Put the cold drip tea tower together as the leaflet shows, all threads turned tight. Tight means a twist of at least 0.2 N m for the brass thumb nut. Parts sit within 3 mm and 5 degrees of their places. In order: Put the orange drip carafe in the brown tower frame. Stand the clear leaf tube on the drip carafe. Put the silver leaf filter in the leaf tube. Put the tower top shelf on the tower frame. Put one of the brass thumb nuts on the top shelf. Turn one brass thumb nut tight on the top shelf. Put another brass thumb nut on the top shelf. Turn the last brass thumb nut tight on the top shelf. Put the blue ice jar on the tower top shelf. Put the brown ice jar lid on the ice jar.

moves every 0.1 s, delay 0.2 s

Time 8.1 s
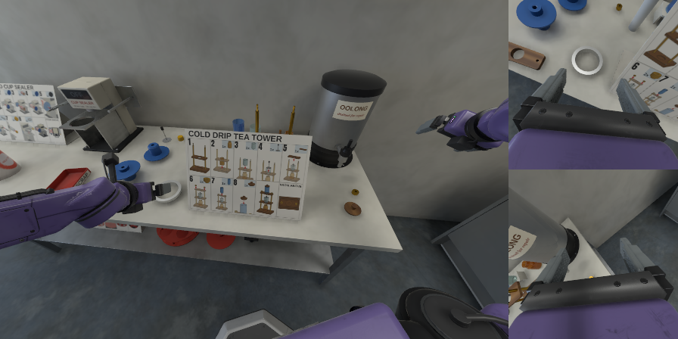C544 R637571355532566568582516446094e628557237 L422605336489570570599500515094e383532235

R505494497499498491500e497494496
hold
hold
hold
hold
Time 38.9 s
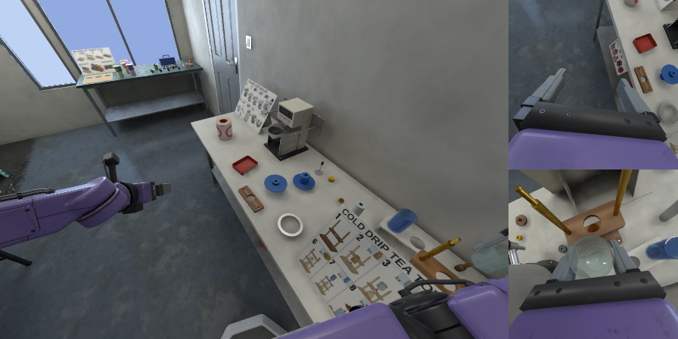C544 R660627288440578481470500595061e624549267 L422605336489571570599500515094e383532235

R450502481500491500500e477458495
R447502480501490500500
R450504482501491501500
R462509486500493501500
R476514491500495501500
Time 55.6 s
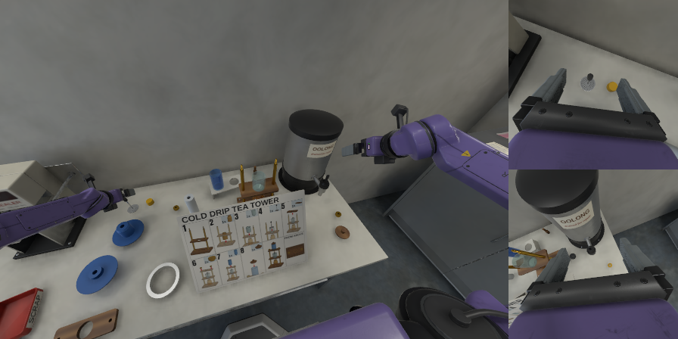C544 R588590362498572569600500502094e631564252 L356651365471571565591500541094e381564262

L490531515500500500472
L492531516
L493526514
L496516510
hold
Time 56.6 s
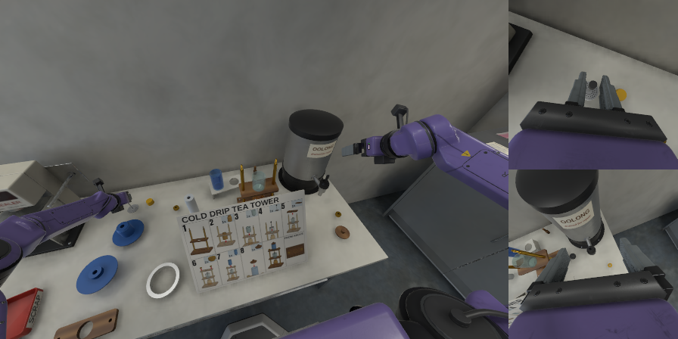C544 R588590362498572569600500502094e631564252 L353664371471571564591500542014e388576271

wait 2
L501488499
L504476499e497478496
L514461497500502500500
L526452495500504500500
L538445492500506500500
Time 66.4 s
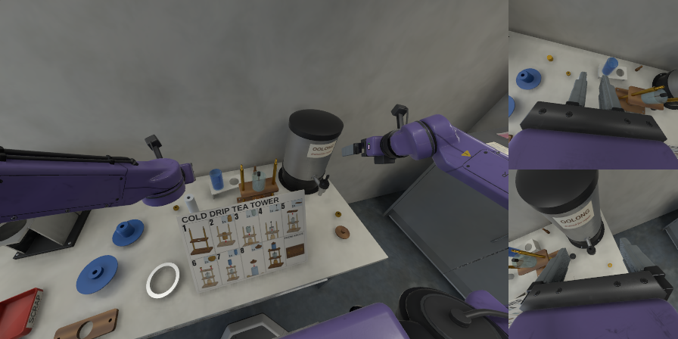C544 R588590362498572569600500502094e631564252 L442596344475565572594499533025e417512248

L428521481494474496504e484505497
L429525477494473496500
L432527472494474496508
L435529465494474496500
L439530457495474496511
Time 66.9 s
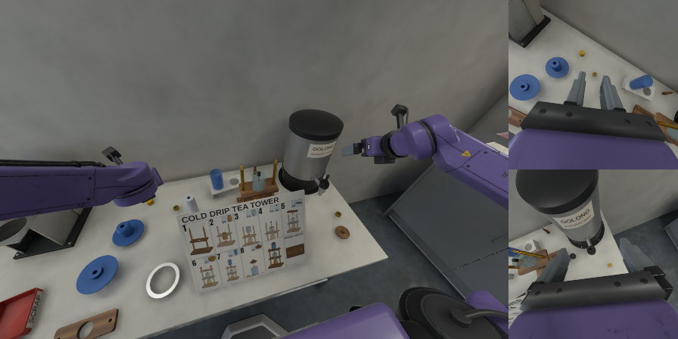C544 R588590362498572569600500502094e631564252 L415603337456571555578499563037e411514245

L444531450496474497500e487504492
L450530444498474498513
L455530440498475500500
L458530437499476500512
L459530436499476500500
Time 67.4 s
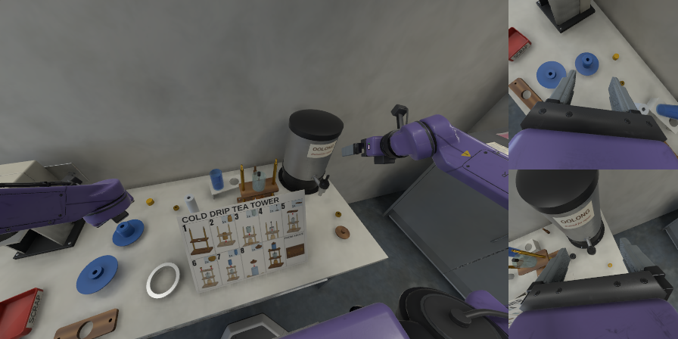C544 R588590362498572569600500502094e631564252 L393614320445576535553499585061e405516243

L460531435500476500512
L462532435500476500500
L465535435499476501508e487509498
L471540437499476501500e486513508
L478546439499475502500
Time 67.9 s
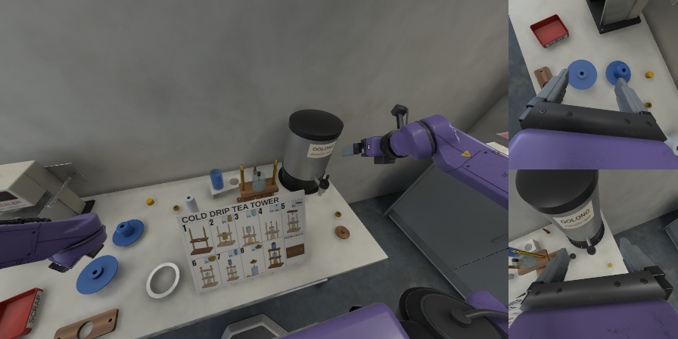C544 R588590362498572569600500502094e631564252 L378626297437576516524499597093e400518238

L486552443499475503500
L494557446499475504500
L500560451499476505500
L505560455499478505500
L506553462500481504500
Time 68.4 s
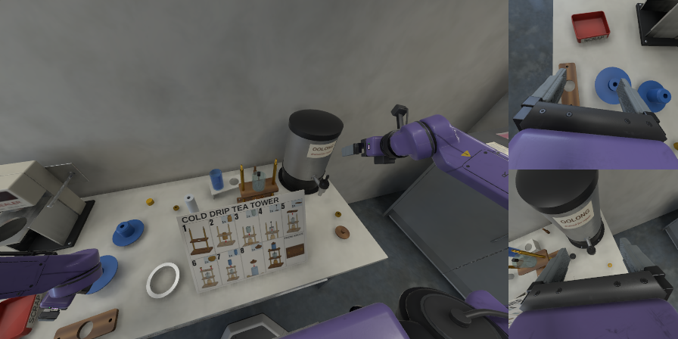C544 R588590362498572569600500502094e631564252 L370645275433574494492501600093e393526245

L507544468500484503500e487543526
L504529479
L503516488500494501500
hold
hold
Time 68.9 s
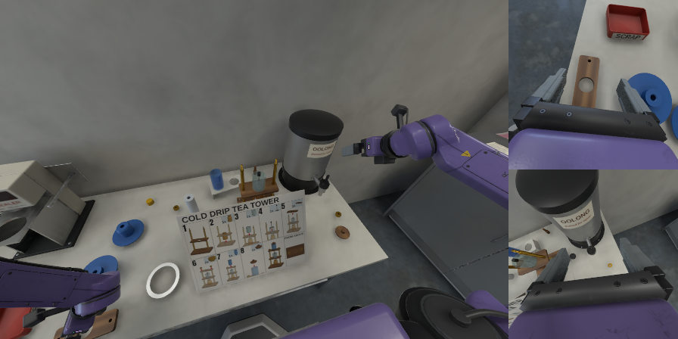C544 R588590362498572569600500502094e631564252 L372662262433571479470500595093e387543258

hold
hold
L498506498500500500490
L497513496500500500486
L495524495e488525501
L494532495e484533499
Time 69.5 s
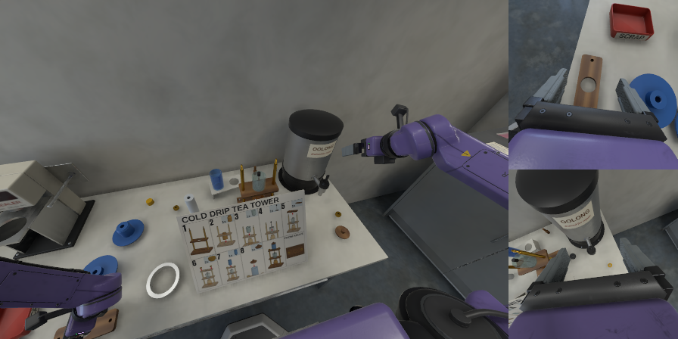C544 R588590362498572569600500502094e631564252 L372663261433571478469500595083e386545259

L494534495e482537496
L494532496e482535492
L495526497e487530494
L497521498e493522499
L498514499e497513501
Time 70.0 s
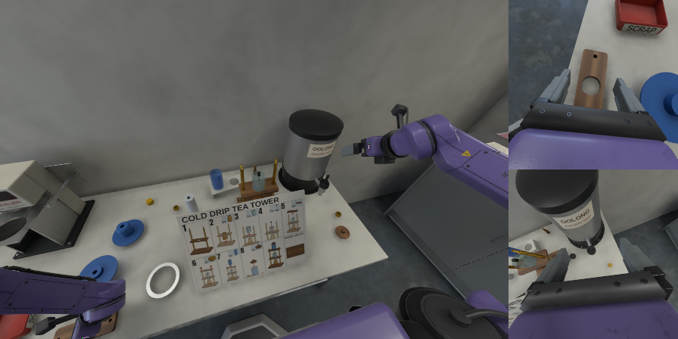C544 R588590362498572569600500502094e631564252 L370674259433570478469500595079e381556259

hold
hold
L500501500500500499460
L500500500500500500460
L500500500500500500460
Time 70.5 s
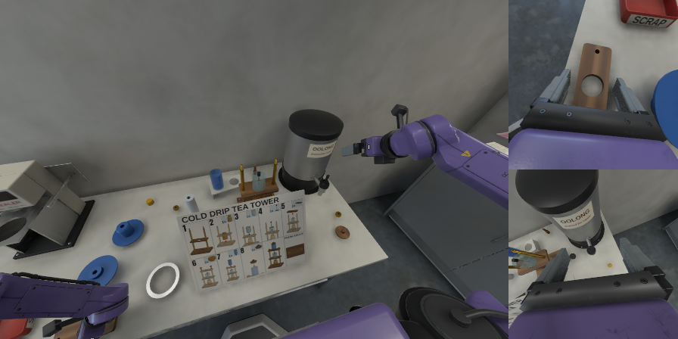C544 R588590362498572569600500502094e631564252 L369679259433571478469500595079e380562258

L500500500500500500490
L500500500500500500490
L500500500500500500490
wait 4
L501488500
L503476501
L511462504499501503500
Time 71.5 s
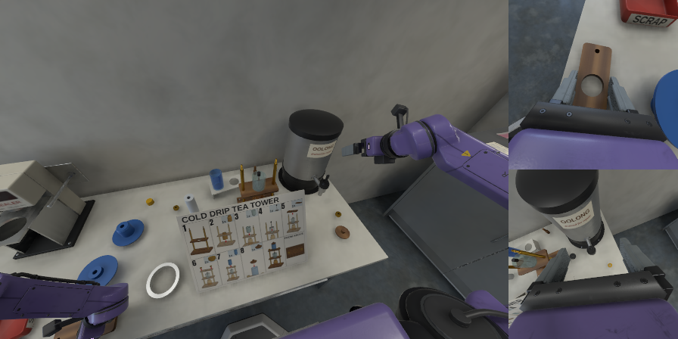C544 R588590362498572569600500502094e631564252 L369679259433571478469500595056e379562258

L522454508498501505500
L533448512497502508500
L540443515497502509500
L544440517497503510500e534464521
L545439519497505510500e538463520
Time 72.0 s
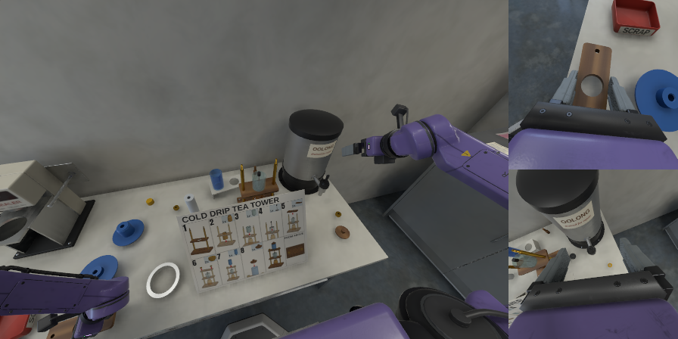C544 R588590362498572569600500502094e631564252 L375667261430568478470500595056e382552258

L544440525497508509500e541462517
L541442532497512507500e541463511
L536446541497516505500
L531452549497521503500
L524459554497524501500
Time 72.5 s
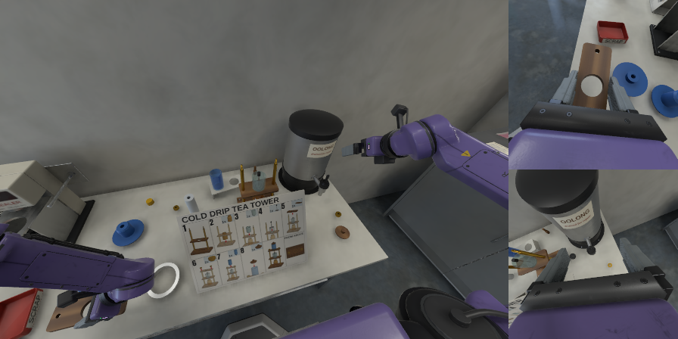C544 R588590362499572569600500502094e631564252 L391644269421559482478500597056e396539264

L519467556497526499500
L513474556498527498500
L510479555498527497500
L507482555498527496500
L506483554498527496500
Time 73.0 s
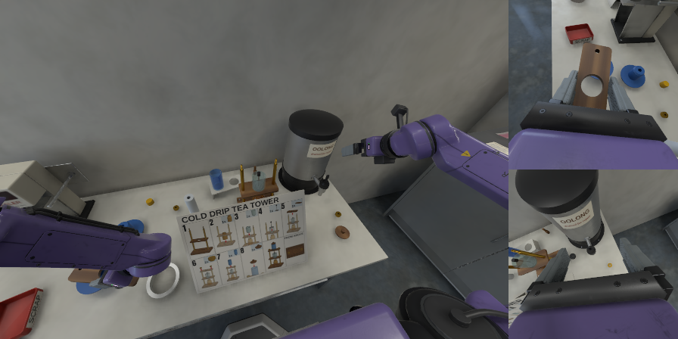C544 R588590362498572569600500502094e631564252 L400629289419558504507503600056e405527262

L506484554499527495500e493492482
L506484553499527495500
L507485553499527495500
L507485553499527495500
L508485553498527495500
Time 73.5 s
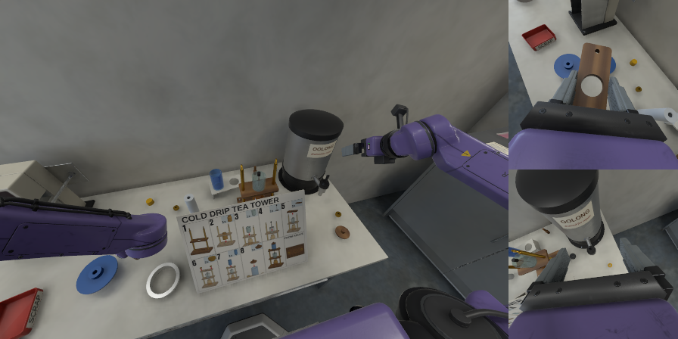C544 R588590362498572569600500502094e631564252 L403623309428563529541505591056e404523256

L509485553499527495500
L512485553499527496500
L515485552499527496500
L519486552500527497500e490508500
L522486551500527497500e492509503
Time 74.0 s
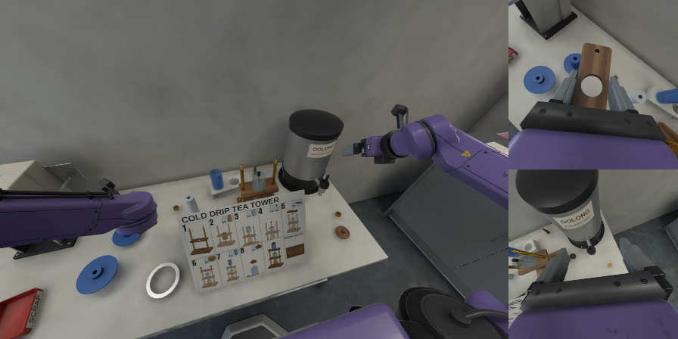C544 R588590362498572569600500502094e631564252 L407617329446568550570503571056e398525251

L526487551501528497500e495509507
L531486550501528498500e497510511
L535487550502528498500
L540487549502527499500
L545488548503527499500
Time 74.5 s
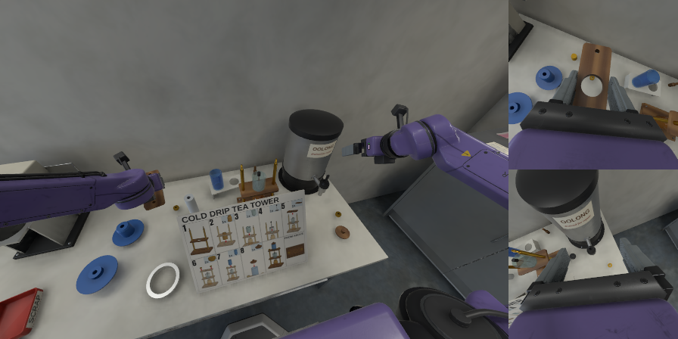C544 R588590362498572569600500502094e631564252 L415612349469570564590501543056e396528253

L549488547503527500500
L554487545503528500500
L557486541503528500500
L561484537503528499500
L565482532502527499500
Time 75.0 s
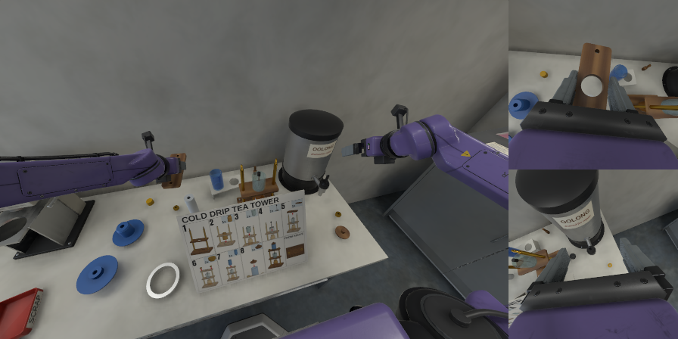C544 R588590362498572569600500502094e631564252 L432608367493568573600500509056e399532261

L570481526501527499500
L574479521501527500500
L577478515500527500500
L579478509500526500500
L577479503499526499500
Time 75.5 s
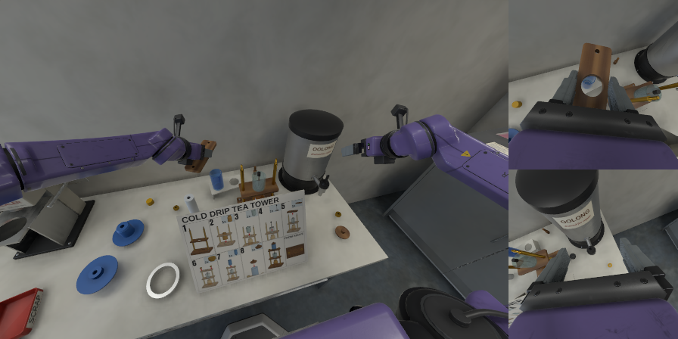C544 R588590362498572569600500502094e631564252 L456601379519567572596501473056e405537271

L573482496498526499500
L563487488498527500500
L552492479498527500500
L539498471499528500500
L530503464499528500500
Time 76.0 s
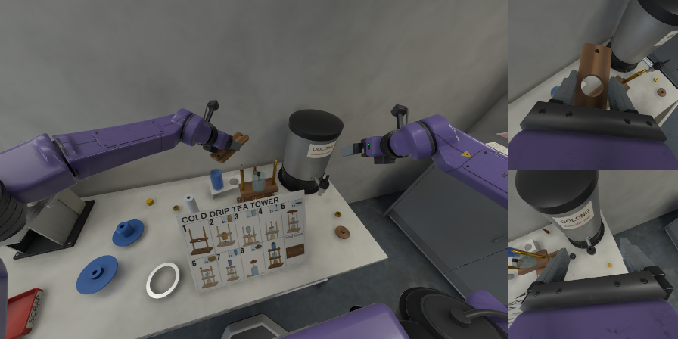C544 R588590362498572569600500502094e631564252 L484594380541568560582501443056e412545279

L521507458499528500500
L515510454499527501500
L512512451499527501500
L509513450499527501500
L508514451498526501500e484513495
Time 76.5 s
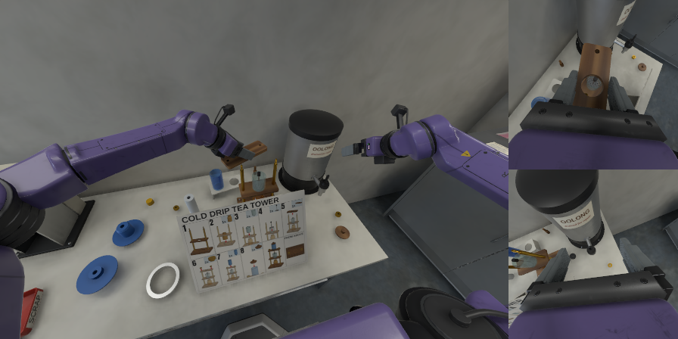C544 R588590362498572569600500502094e631564252 L496595367559569541557501418056e408552281

L506512456498524501500
L505509468499517501500
L503505481499510500500
L501503491
hold
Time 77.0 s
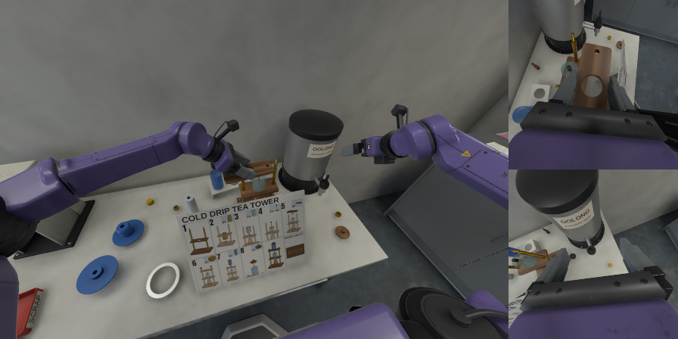C544 R588590362498572569600500502094e631564252 L499599350568571520528501404056e403557279

hold
hold
L504501512
L510503525500500501500
L516504539
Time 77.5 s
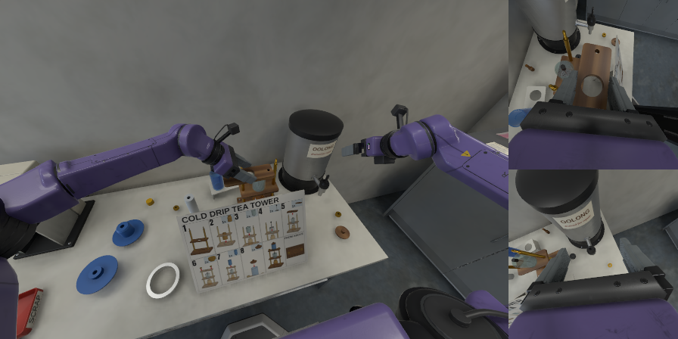C544 R588590362498572569600500502094e631564252 L499600348569571517524500403056e402557279

L519505548
L520505551500499501500
L519505550
L515506539
L510507527
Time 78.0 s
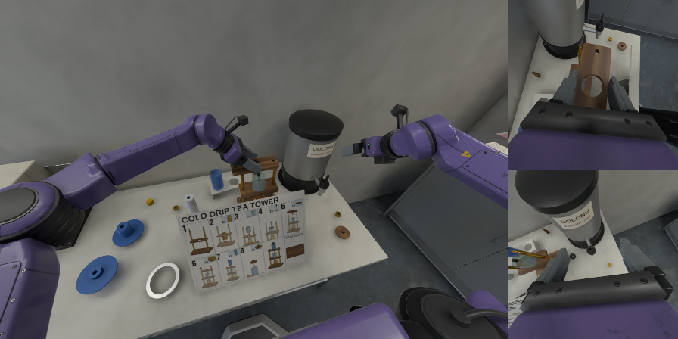C544 R588590362498572569600500502094e631564252 L505601363568572516524499403056e414561286

L506509515
L502509507
L500510503
L500509501
L500507500
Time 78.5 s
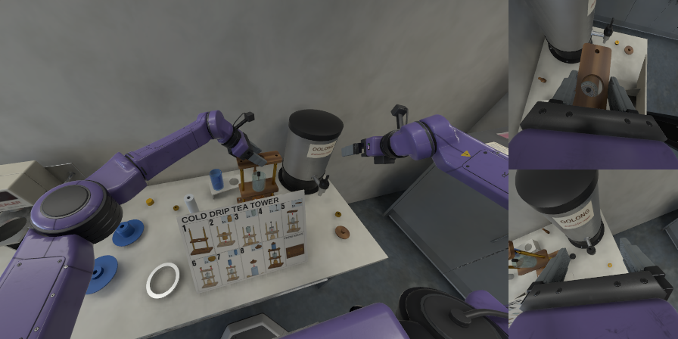C544 R588590362498572569600500502094e631564252 L509604372568572517525500403056e428565290

hold
hold
hold
hold
L500507500
L500514500
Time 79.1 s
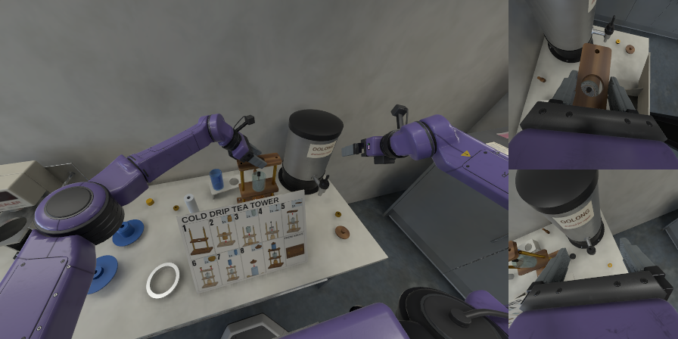C544 R588590362498572569600500502094e631564252 L509607372568572517525500403056e428566291

L500518500
L500516500
L499510500
hold
hold
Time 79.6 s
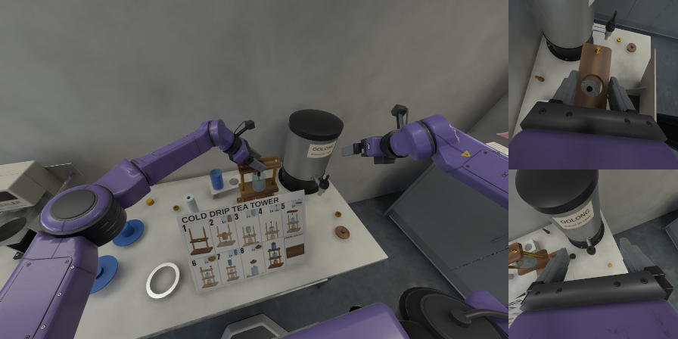C544 R588590362498572569600500502094e631564252 L509611372568572517525500403056e428568291

hold
hold
L500501499500500501514
hold
hold
hold
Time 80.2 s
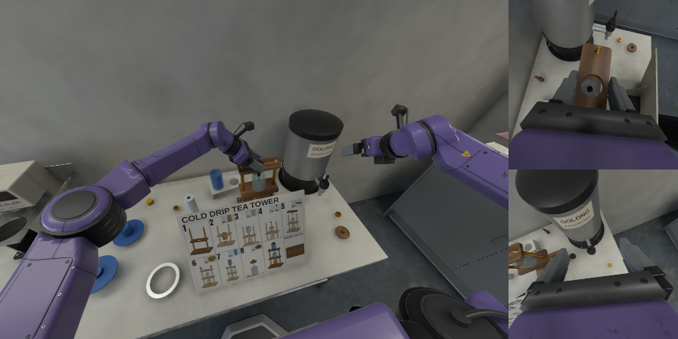C544 R588590362498572569600500502094e631564252 L509612372568571517525500403068e427569291

hold
hold
R502512497497501500500e501505500 L496488500
R503526494493501500500e501506501 L492476498
R506545490488502500500 L486463496500497500500
R508558487484502500500 L481457492500494500500
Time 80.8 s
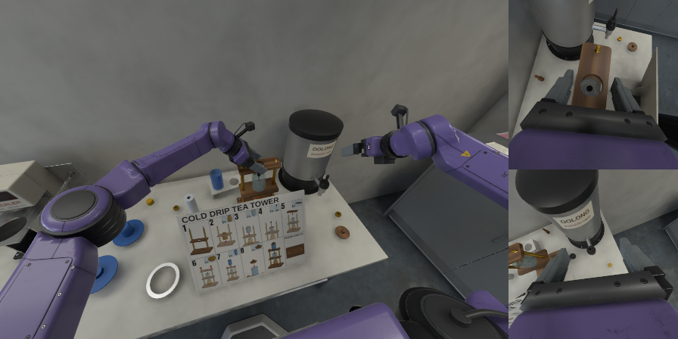C544 R588590362499572569600500502094e631564252 L509612372567572517525500403070e427569291

R509568485481503499500 L475459487500488500500
R509572483480503499500 L470465482500482500500e455465477
R509574482479503500500 L468472478500478499500e452463471
R510575481479503500500 L466476476499475499500
R510575481479503500500 L466479474499475499500
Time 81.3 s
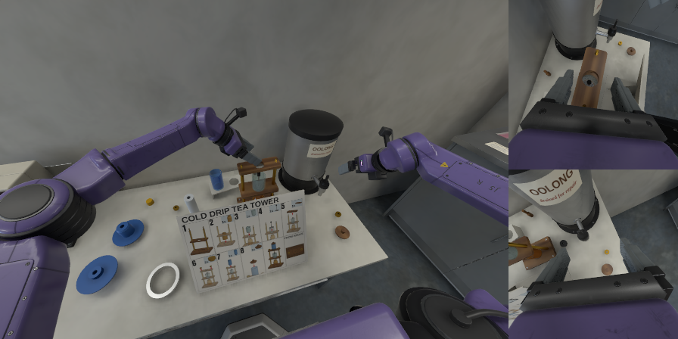C544 R591611357500584554600500499094e631566254 L501598369565572524534501406070e417559287

R510574482479503500500 L466482473499474499505
R510574482479503501500 L466485472500474499500
R510573482479503501500 L466488471500474500505
R510572482479503501500 L465492469500474500500
R509568482480503501500 L465494468500474500506
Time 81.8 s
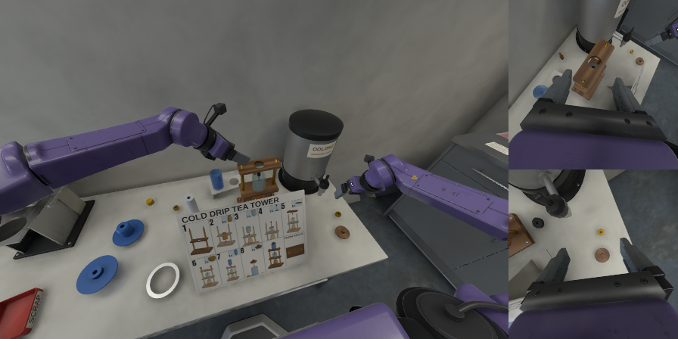C544 R595639351501596529600500495094e630570261 L488590360554571545563500423075e402545273

R508559484483503501500 L465497466500474500500
R506548487487503500500 L465499466500474500508
R504531492491502500500 L464500465499474500500
L464500465499474500500
R501506498 L467500468500475500500e501478464
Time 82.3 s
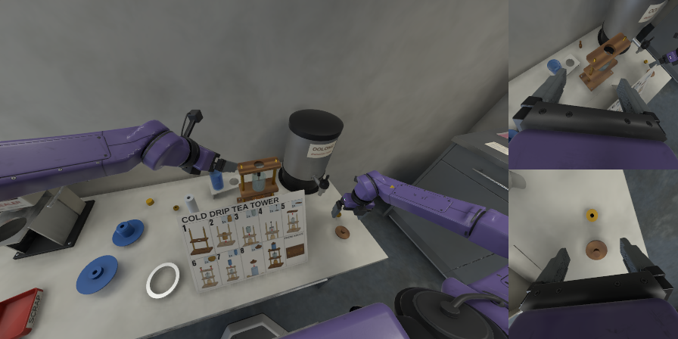C544 R598664344500600504600501491094e628577271 L475587348537571561585501448094e396531257

L472500473500476500500
L481500482500482500500
L489500490
hold
hold
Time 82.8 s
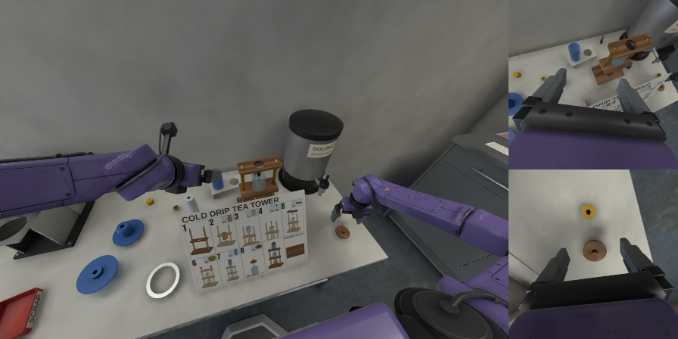C544 R599668343500600500600500490094e628579273 L464587336517570569597499476094e396523244

hold
hold
R501505505501500500461
R502512511501500500460
R503520520500500500465
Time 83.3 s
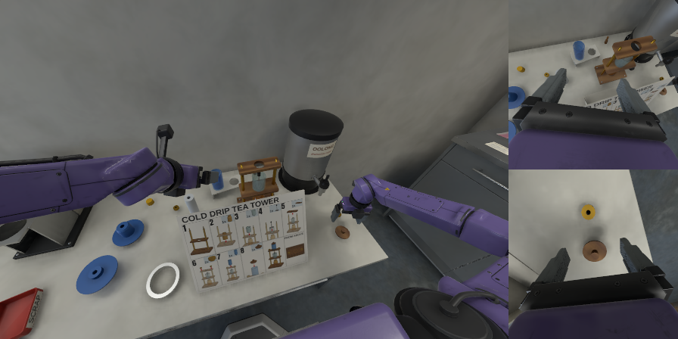C544 R599668343500600500600500490094e628579273 L462587335514571569598500481094e396522243

R503525527
R503526530e486524524
R502523528e486523521
R502519523
R501515518
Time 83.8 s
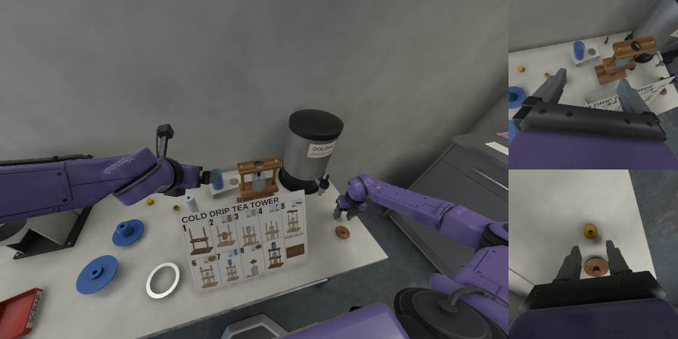C544 R600676352500600500600500490047e625584279 L462587335514571569598500481094e396522243

R501510512
hold
hold
R500501500501500500460
R500500500501500500460
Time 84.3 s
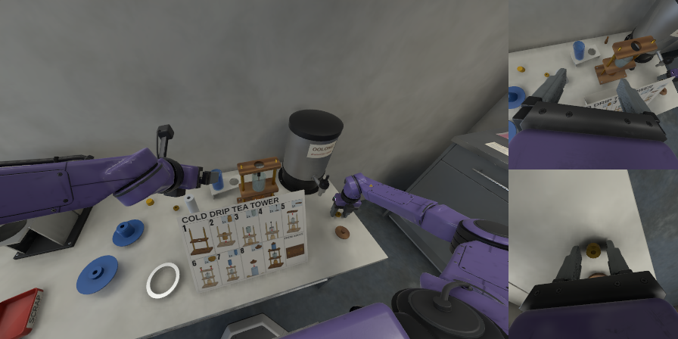C544 R600681357500600500600500490047e621590284 L462588335514571569598500481094e396522243

R500500500500500500460
hold
hold
hold
R499487500500499500500
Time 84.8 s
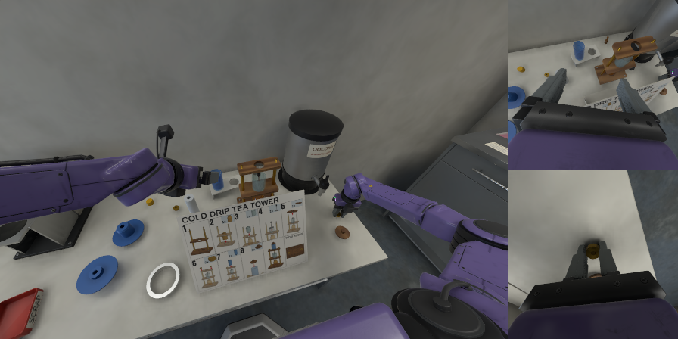C544 R600681358500600500600500490025e621590285 L462588335514571569598500481094e396522243

R498473500500497500500
R494455501501490500500
R489442501500484500500
R484435501500477500500
R482432502500474500500
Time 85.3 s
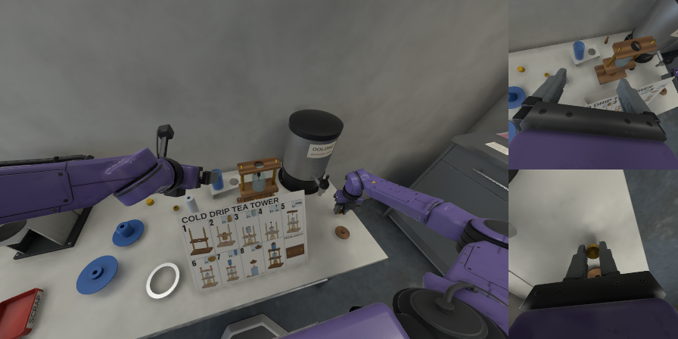C544 R599673358500600501600500495025e622588283 L462588335514571569598500481094e396522243

R481432502500473500500
R481432502499472500500
R480431502499472500500
R480431502499472500500
R479431503500472500500e495494509
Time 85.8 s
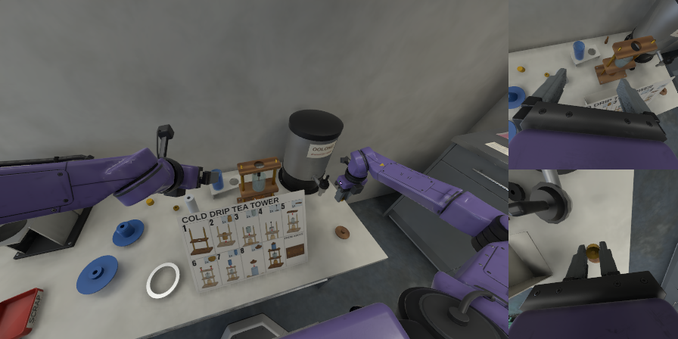C544 R593648359500600501596500528025e624581281 L462588335514571569598500481094e396522243

R479432503500472500500e493495513
R476436505500472500500
R473442508499472500500
R467450512499472500500
R461457516500472500500
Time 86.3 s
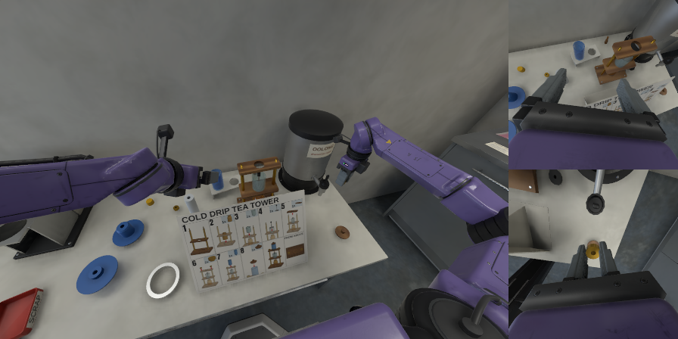C544 R585623360500600501579500561024e622578284 L462588335514571569598500481094e396522243

R454466520500472500500
R449474523500472500500
R444480526500472500500
R442485529501473500500
R440488530501473500500
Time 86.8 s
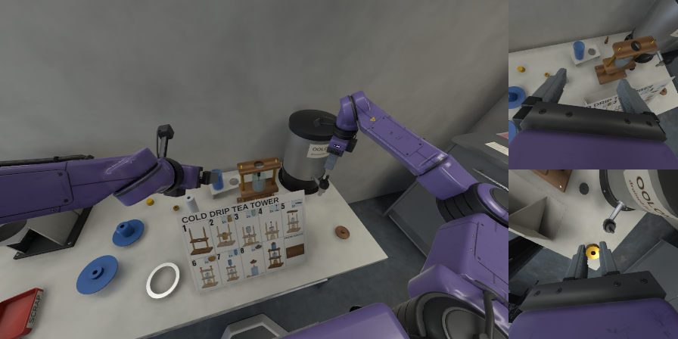C544 R569608367499600500552501585024e614575297 L462588335514571569598500481094e396522243

R440489530501473500500
R440490530501472500500e446490532
R442492530501473500500
R448493527501475500500
R456495523501476500500
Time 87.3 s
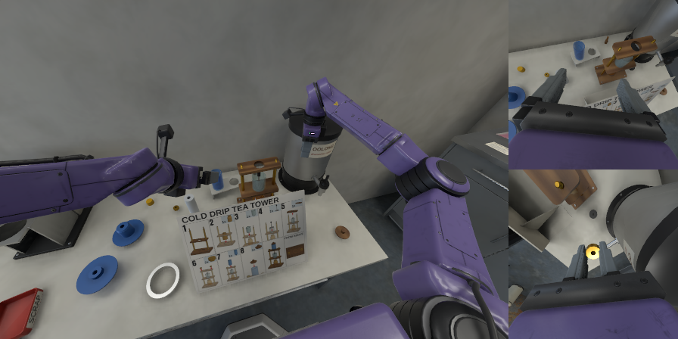C544 R547604378500600499519501598024e596570311 L462587335514571569598500481094e396522243

R470496515501469500500
R484498508501460500500
R494499504501451501500
R499500501500446501500
R500500500500444500500
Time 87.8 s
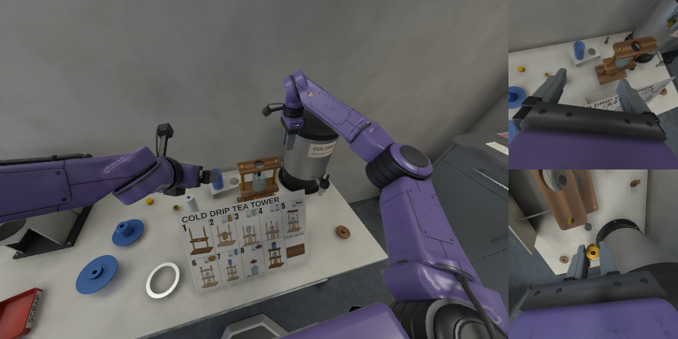C544 R534602385500600500478500598024e580566318 L463587335514571569598500481094e396522243

R500500500500447500500
R500500500500460500500
hold
hold
hold
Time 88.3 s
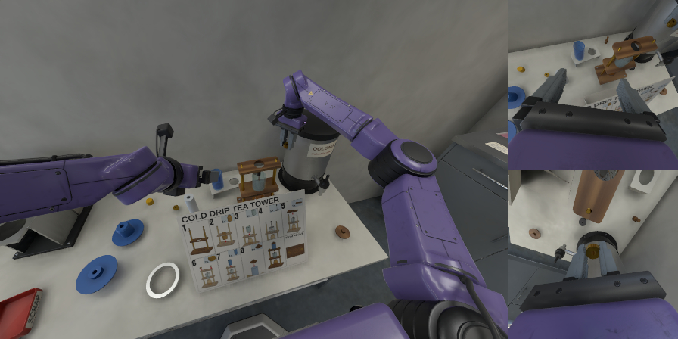C544 R534602386500600500423500564024e580563317 L463587335514571569598500481094e396522243

hold
hold
R491501491e502505501
R483502483
R475504474
R471504471
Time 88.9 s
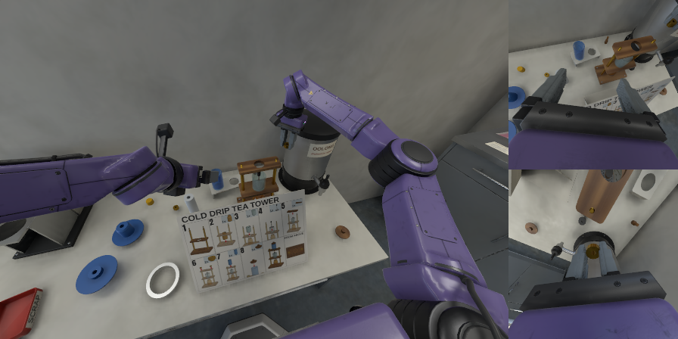C544 R533602385499600500420500560024e580563317 L462587335514571569598500481094e396522243

R475505474
R481506481
R489508488
R495509494
R498510498
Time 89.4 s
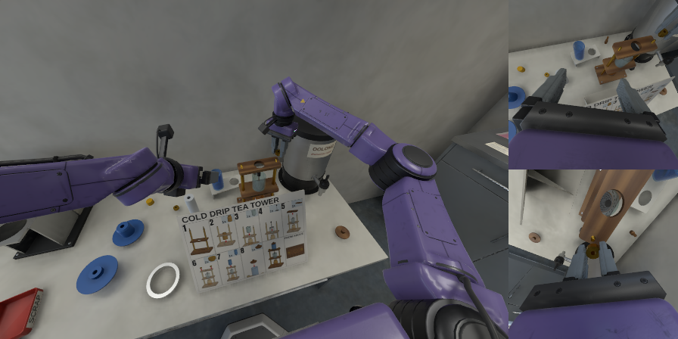C544 R524604377500600500420500560024e581566317 L462587335514571569598500481094e396522243

R500509499
hold
R500503499
hold
hold
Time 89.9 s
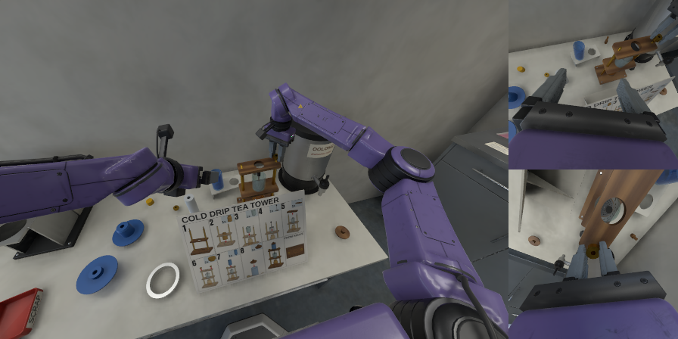C544 R523607375500600500420500560024e582568317 L462587335514571569598500481094e396522243

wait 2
Re500490499
Re500482498
Re501476496
Re500472495
R500499500500500500500e498473495
